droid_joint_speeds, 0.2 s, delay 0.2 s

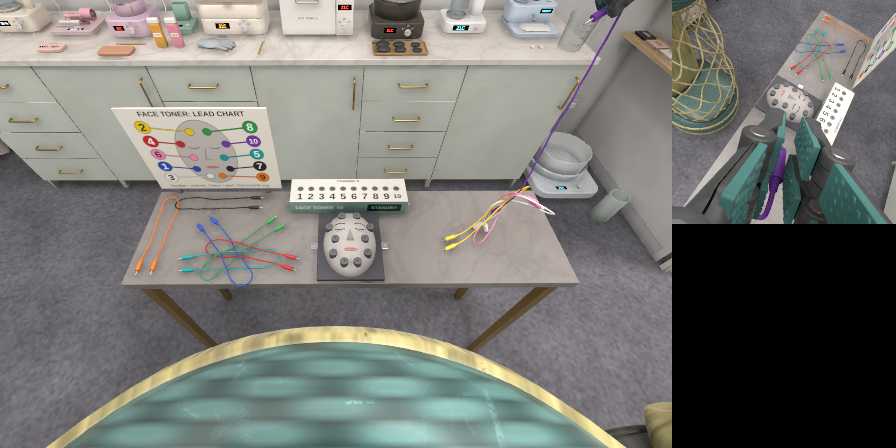R joints 156 15 -21 85 25 -95 46, 680 -413 635, -18 62 -76, 96 28 0, 11. Torso joints 788. Base. Camera 123 0 808, 60 0 -80, 0 -100 0

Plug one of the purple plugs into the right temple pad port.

[0.02, 0.00, 0.00, -0.03, 0.00, -0.04, 0.02, 0.95, 0.000, 0.000, 0.000, 0.00]
